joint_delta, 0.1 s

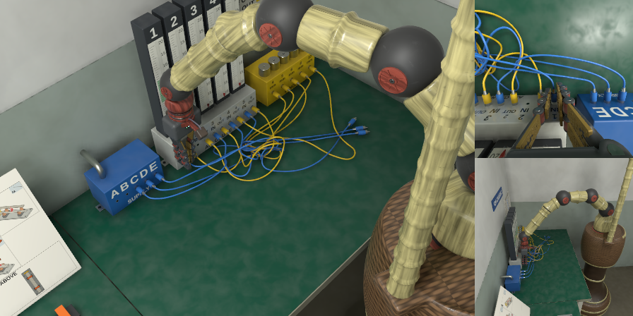R joints -34 53 25 60 0 39 11, 642 413 57, 5 3 -100, -40 92 0, 14. Torso joints 330. Base. Camera -396 584 1186, 64 -20 -74, -36 -93 -6

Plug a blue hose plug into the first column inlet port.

R500500500500499501502513 B500500500
